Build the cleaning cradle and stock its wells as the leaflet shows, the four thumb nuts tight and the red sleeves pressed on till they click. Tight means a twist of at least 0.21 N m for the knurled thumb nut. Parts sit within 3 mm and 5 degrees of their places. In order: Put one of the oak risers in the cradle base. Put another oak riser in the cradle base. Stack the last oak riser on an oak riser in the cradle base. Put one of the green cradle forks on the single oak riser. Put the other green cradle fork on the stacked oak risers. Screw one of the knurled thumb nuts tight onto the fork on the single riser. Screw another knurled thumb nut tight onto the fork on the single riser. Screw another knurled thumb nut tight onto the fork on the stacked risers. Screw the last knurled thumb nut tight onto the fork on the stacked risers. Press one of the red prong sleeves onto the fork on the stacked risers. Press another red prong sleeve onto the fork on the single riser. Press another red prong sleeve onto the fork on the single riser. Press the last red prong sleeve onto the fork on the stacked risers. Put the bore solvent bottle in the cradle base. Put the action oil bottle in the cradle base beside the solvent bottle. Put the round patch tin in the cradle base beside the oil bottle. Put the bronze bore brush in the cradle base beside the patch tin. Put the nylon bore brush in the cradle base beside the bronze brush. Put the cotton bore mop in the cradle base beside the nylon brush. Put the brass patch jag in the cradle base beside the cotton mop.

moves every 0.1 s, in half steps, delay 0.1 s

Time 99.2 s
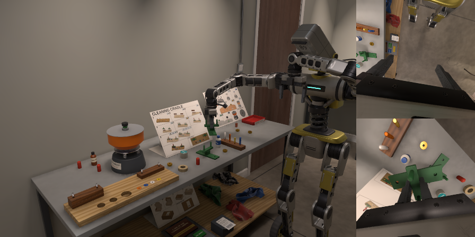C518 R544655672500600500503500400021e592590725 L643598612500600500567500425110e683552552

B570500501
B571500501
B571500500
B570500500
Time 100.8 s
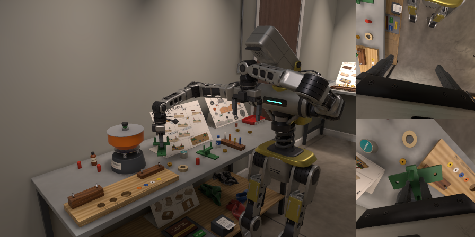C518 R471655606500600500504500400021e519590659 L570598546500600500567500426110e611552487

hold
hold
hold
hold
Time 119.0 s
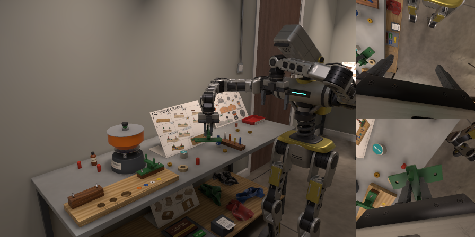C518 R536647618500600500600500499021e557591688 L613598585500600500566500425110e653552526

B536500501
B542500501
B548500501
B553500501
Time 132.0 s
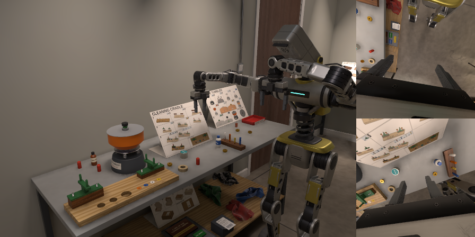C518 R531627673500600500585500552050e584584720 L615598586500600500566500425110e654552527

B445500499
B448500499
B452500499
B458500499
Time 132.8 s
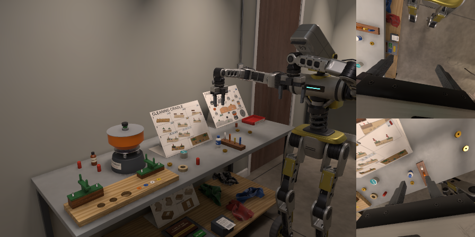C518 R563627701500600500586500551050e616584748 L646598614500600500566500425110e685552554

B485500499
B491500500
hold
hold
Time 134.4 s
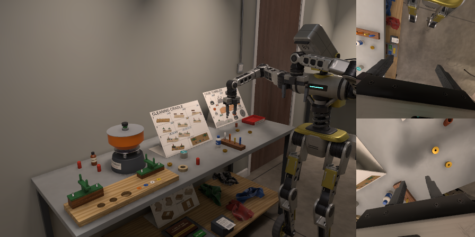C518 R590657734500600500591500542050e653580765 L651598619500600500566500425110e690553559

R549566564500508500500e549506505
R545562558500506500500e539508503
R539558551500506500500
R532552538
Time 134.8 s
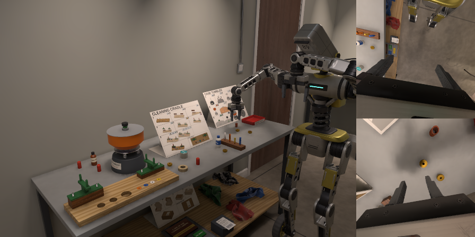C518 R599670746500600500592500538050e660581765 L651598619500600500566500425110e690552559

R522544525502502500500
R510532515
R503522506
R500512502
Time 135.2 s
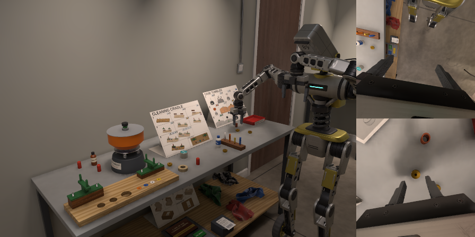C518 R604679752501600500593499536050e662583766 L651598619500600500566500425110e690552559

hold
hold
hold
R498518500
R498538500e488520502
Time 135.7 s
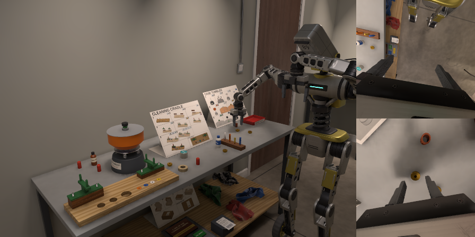C518 R604681753500600500593499536050e661584766 L651598619500600500566500425110e690552559

R498544500498502502500
R500538500
R500528500500500500500
R500520500
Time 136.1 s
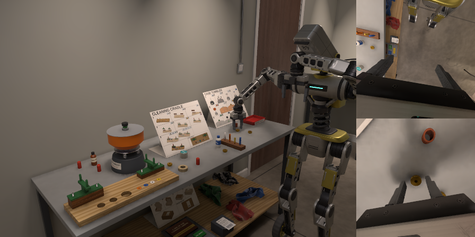C518 R604690753500600499593500536050e657589765 L651598619500600500566500425110e690553559

hold
R500502500
hold
R500500500500500500460
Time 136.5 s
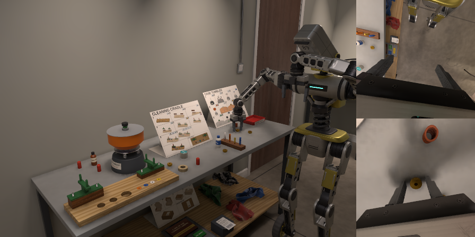C518 R604692753500600500593500536050e657589765 L651598619500600500566500425110e690553559

R500500500500500500460
R500500500500500500460
R500500500500500500490
R500500500500500500490
R500500500500500500490
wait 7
R502500500
hold
hold
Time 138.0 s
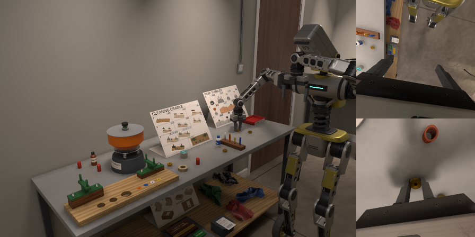C518 R604692753500600500593500536027e657589765 L651598619500600500566500425110e690553559

R500480500
R495458495
R483444476e508484501
R468442456500498500500e492490501
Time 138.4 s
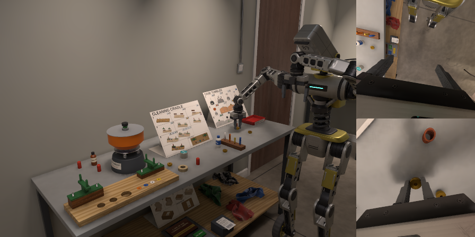C518 R603686752500600500593500536027e658587765 L651598619500600500566500425110e690553559

R453452436e465496499
R442466421500498500500e441504496
R438474416500498500500e428506490
R438476416500498500500e421510483
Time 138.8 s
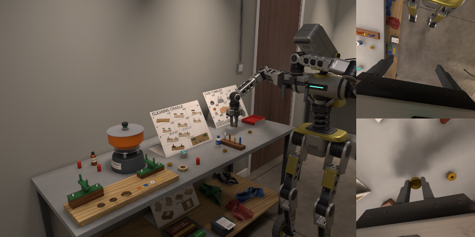C518 R593676737500600500593500537027e652586765 L651598619500600500566500425110e690552559

R435478414500498500500e418510477
R435478414498498500500e417508471
R435478414498498500500e418506465
R438480416500496500500e418502459
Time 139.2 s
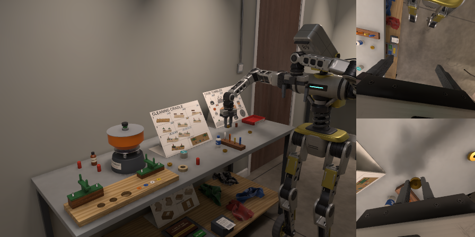C518 R579672718500600500592500538027e634588760 L651598619500600500566500425110e690552559

R438478416e418502451
R440480418
R442480421498498502500
R448482431
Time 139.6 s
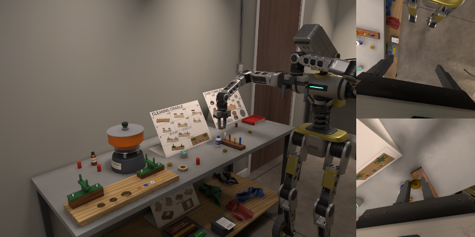C518 R566667700500600500592500540027e616588749 L651598619500600500566500425110e690553559

R458484443500498500500
R467488454
R477492467
R485494482
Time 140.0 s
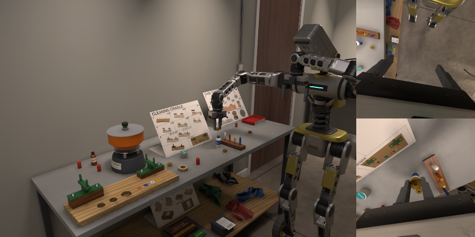C518 R557664687500600500591500541027e604587737 L651598619500600500566500425110e690553559

R493498493
hold
R500500500
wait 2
B505500500
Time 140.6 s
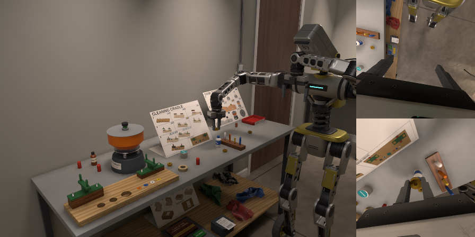C518 R556664686500600500591500541027e604587736 L651598619500600500566500425110e690553559

B514500500
B524500501
B534500501
B543500501
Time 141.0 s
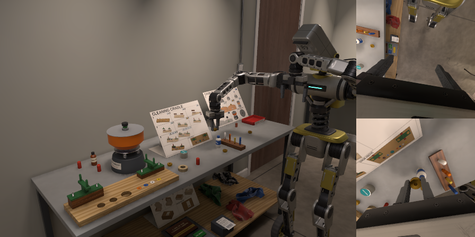C518 R552663682500600499591501541027e599587733 L647598616500600500566500425110e686553556

B550500501
B557500501
B562500501
B565500502
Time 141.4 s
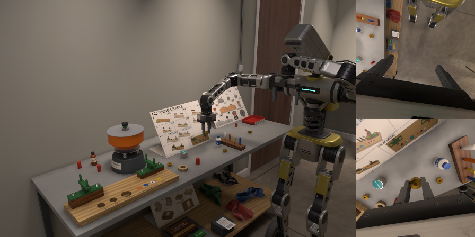C518 R536664668500600499591500542027e583587718 L631598601500600500566500425110e670553541

B566500502
B567500502
B566500501
B564500501
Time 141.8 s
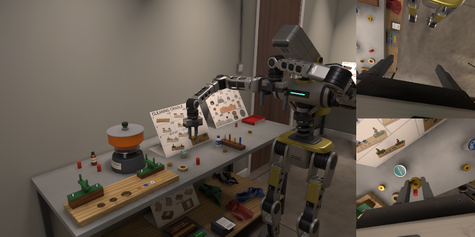C518 R514664647500600500591500542027e561587698 L609598581500600500567500426110e649553522

B560500501
B554500502
B547500501
B539500501
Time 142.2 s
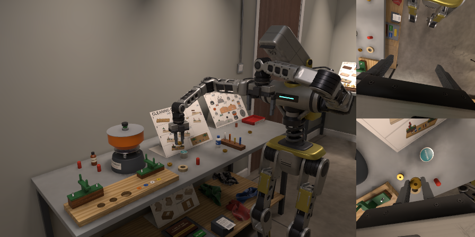C518 R493664629500600500591500542027e541587680 L589598563500600500567500426110e630553504

B531500501
B521500501
B511500500
hold
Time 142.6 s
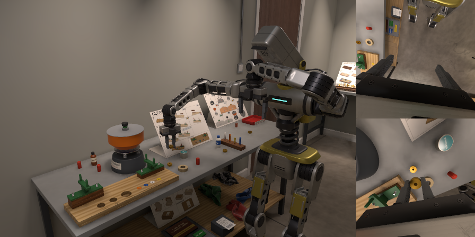C518 R482664619500600500590500543027e529587670 L578598553500600500567500426110e619553494

hold
hold
hold
hold
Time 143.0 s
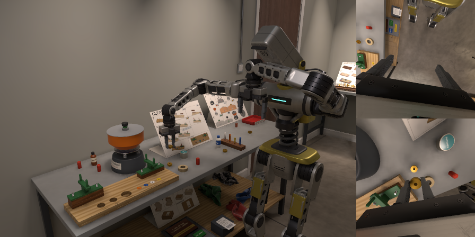C518 R483664619500600500590500543027e530587670 L579598554500600500567500426110e619553494

R490500485
R477500467500498500500
R464500446
R454500434500498500500
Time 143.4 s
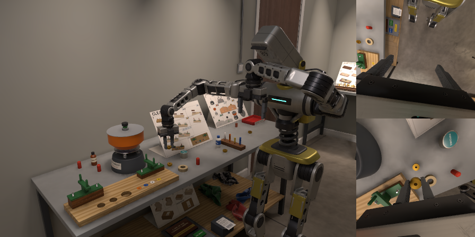C518 R480664616500600499590500543027e527587666 L579598554500600500567500426110e619553494

R454502430500498500500
R459506435500498500500
R467512450
R475520465500498502500
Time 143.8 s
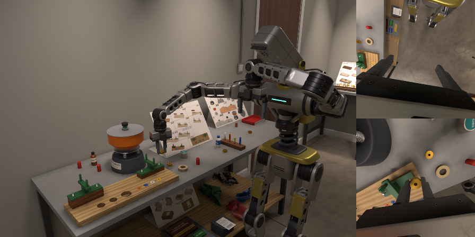C518 R470665599501600500589499545027e518590647 L578598553500600500567500426110e619553494

R487522480
R495518491
R498510498
hold
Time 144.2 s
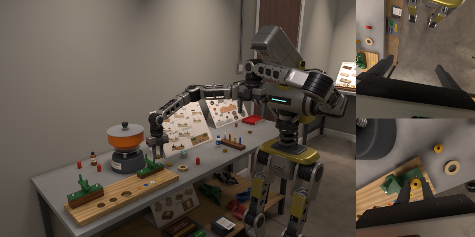C518 R467669596500600500589500545027e517591643 L578598553500600500567500426110e619553494

hold
R502510502
R502522502e497502492
R502524500
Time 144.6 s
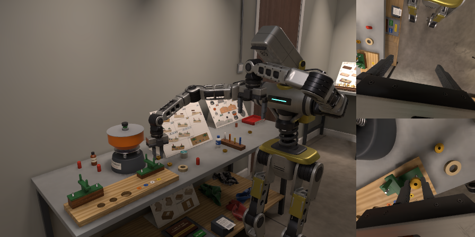C518 R468671596500600500589500545027e517592642 L579598553500600500567500426110e619553494

R500518500498500500500
R500514500
R500510500
hold
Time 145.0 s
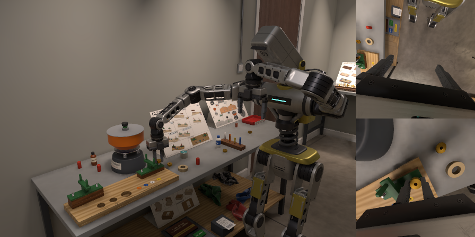C518 R467674596500600499589500545027e517593642 L579598553500600500567500426110e619553494

hold
hold
R500504500
R500508500502504500500
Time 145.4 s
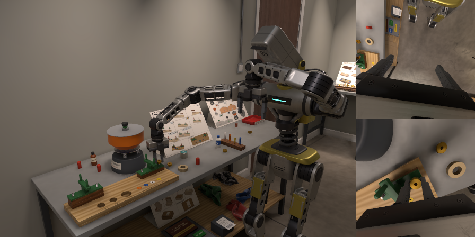C518 R468675596500600499589500545027e517593641 L579598553500600500567500426110e619553494

R500506500502522500500
R500502500500546500500
R500502500500576500500
R500502500500598500500
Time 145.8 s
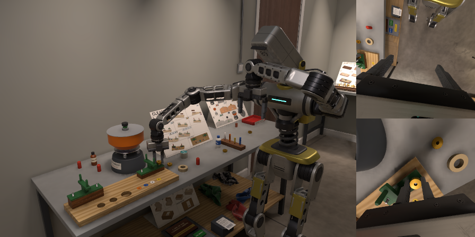C518 R468676596500600500598500522027e517594641 L579598553500600500567500426110e619553494

R500502500500606500500e497494496
R500502500502608500500
R500502500502608500500
R498502500500608500500
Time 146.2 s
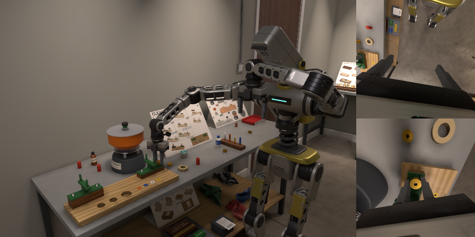C518 R468676596500600500584500445027e517593641 L579598553500600500567500426110e619553494

R498502500500608500500e500496498
R498502500502610500500
R498502500500610500500
R498502502500608500500
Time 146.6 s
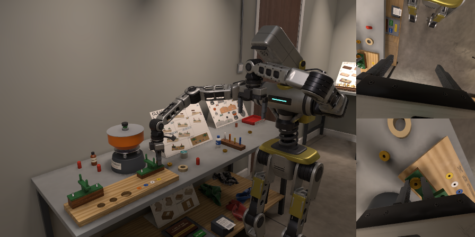C518 R468676596500600500517500401027e517593640 L579598553500600500567500426110e619552494

R498502502502608500500e499492496
R498502502502610500500
R498502502500610500500
R498502502500608500500
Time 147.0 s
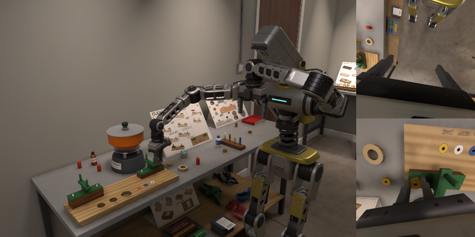C518 R468676595500600500440500420027e517592640 L579598553500600500567500426110e619553494

R498502502502608498500e499496494
R498502502502610498500
R498502502500610500500
R500502502500604500500
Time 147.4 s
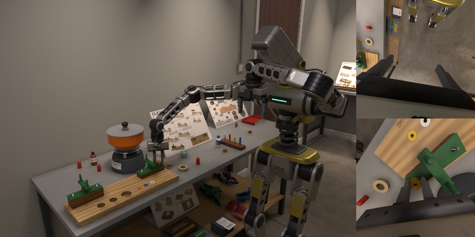C518 R468676595500600500401500490027e516592640 L579598553500600500567500426110e619553494

R500502502502586498500e499494494
R500502502500562498500
R500502502500534500500
hold
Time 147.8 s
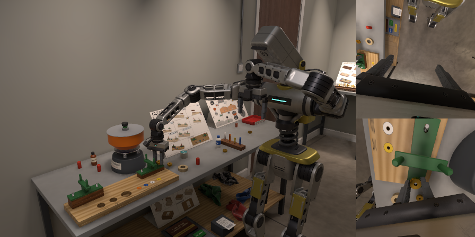C518 R468676595500600500411500545027e516591639 L579598553500600500567500426110e619553494

hold
hold
R500502502500500498512
hold
